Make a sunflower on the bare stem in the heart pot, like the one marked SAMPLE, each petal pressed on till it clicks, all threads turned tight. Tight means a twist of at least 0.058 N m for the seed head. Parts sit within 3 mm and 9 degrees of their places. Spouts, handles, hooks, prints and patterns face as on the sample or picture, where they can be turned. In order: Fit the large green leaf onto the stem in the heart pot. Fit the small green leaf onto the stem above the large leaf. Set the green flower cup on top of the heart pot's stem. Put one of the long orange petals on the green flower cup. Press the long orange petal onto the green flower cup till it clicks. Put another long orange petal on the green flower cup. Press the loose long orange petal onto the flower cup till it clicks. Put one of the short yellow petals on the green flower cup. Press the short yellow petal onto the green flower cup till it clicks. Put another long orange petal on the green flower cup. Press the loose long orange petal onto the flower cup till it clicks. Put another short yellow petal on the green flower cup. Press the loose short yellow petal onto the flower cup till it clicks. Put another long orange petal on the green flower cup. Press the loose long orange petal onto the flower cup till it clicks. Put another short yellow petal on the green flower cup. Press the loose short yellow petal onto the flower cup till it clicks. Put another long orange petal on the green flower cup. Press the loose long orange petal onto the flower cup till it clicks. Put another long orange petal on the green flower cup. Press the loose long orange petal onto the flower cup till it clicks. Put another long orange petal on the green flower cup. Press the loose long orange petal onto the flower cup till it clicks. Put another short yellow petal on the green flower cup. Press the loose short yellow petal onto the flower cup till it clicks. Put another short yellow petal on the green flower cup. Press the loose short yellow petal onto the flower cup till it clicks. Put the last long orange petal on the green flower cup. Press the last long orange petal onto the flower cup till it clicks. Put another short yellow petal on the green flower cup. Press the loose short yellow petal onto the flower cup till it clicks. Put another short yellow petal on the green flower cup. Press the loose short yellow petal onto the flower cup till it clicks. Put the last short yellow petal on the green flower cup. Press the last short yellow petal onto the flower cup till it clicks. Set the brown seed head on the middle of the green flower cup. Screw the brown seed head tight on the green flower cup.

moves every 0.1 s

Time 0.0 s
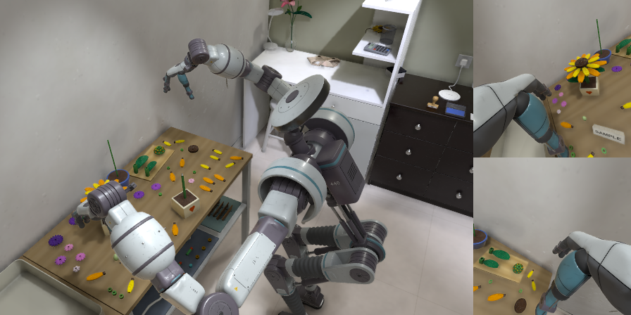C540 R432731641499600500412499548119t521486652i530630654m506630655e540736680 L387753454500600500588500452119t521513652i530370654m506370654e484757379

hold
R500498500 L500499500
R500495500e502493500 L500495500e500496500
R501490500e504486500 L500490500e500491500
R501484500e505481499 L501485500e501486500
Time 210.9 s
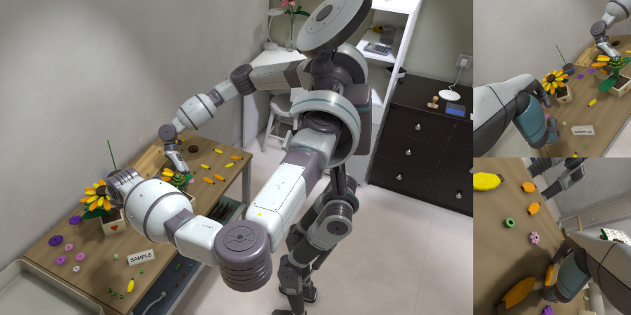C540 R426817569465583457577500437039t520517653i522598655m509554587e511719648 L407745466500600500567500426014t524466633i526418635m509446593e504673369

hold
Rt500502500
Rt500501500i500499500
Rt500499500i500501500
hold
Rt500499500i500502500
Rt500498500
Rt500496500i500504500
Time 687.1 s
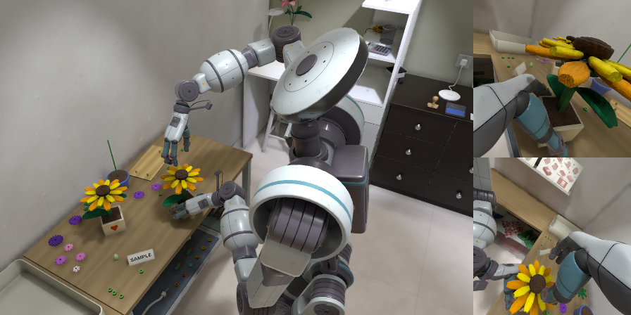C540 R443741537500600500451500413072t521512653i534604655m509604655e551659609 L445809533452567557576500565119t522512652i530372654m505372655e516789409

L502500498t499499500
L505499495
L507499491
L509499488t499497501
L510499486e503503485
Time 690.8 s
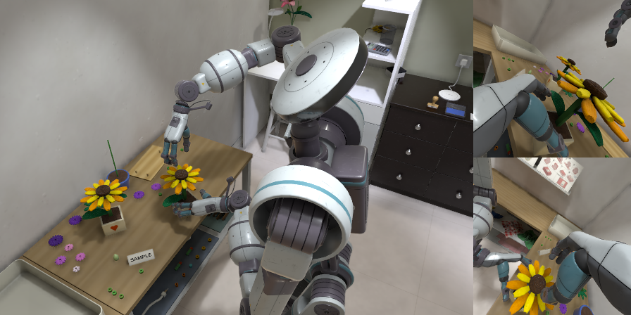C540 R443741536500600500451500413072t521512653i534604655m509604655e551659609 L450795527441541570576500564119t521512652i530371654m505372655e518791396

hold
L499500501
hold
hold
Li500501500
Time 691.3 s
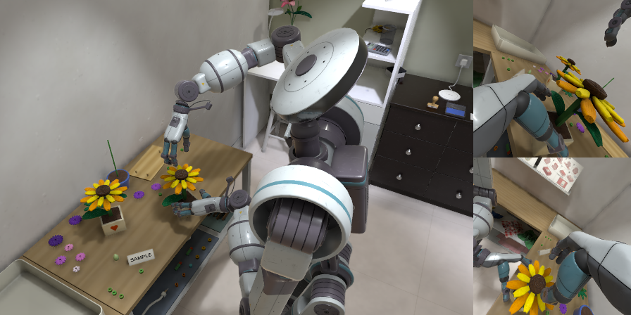C540 R443741537500600500451500413072t521512653i534604655m509604655e551659609 L450795528441541570577500564119t521512652i530371654m505372655e518791396

hold
Li500501500
L499500501
hold
Li501501500
hold
Li501503501
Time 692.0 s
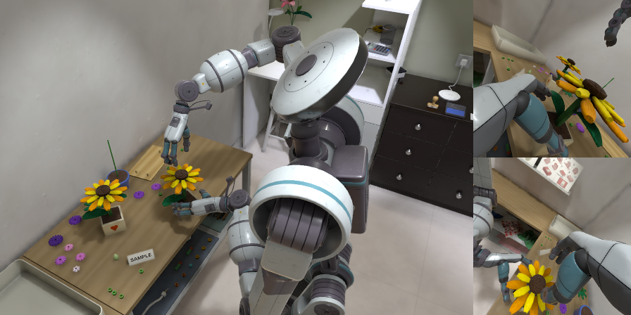C540 R443741536500600500451500413072t521512653i534604655m509604655e551659609 L449795528441541570576500564119t521512652i530373654m505372655e518791396

Li500504501
Li500506502
Li500509502
R501497501 L503500498
R503493502 L506499494i500510502e499500492
R505487504 L510499489
R507483505 L513498483i500495500
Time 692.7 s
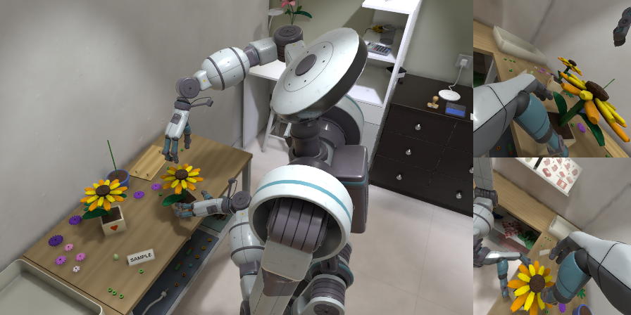C540 R445737538500600500451500413072t521512653i534604655m509604655e553659609 L453794524441541570577500564114t521512652i530384656m505372655e518791394

R508482505 L515496479i500489498
R508482505 L513491476i500490498
R506486503 L508487473e502499474
R503491502 L504483472e499498473
R501496501 L502482473e499498475
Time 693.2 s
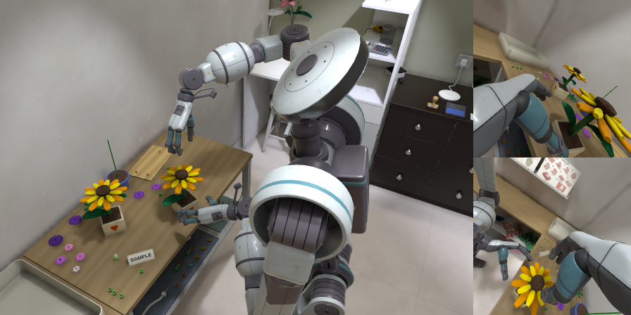C540 R448730540500600500451500413072t521512653i534604655m509604655e558658610 L458788511442541570577500564119t521512652i530372654m505372655e521791381

L501485476
L501489484
L501493491
L501497496
hold
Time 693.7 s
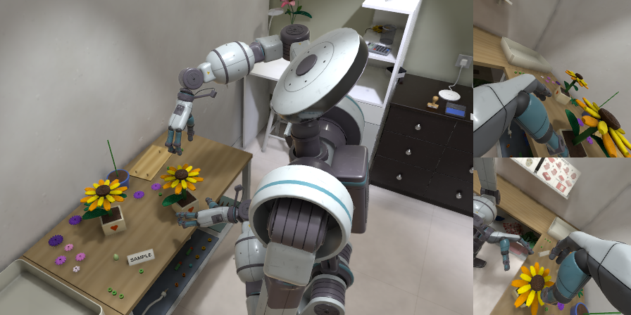C540 R448730540500600500451500413072t521512653i534604655m509604655e559658610 L458784504442541570577500564119t521512652i530372654m505372655e522790374

hold
hold
hold
hold
hold
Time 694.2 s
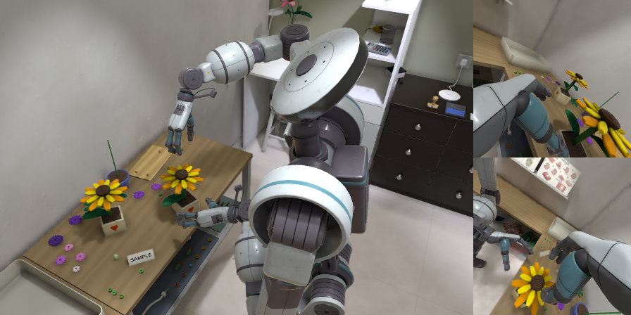C540 R448730540500600500451500413072t521512653i534604655m509604655e558658610 L458784504441541570577500564119t521512652i530372654m505372655e522790374

hold
hold
hold
hold
hold
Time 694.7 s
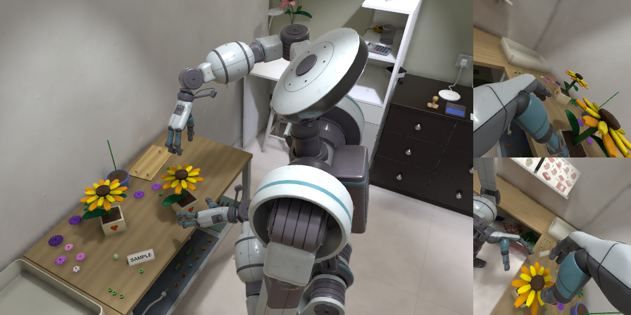C540 R448730540500600500451500413072t521512653i534604655m509604655e558658610 L458784504441541570577500564119t521512652i530372654m505372655e522790374

done
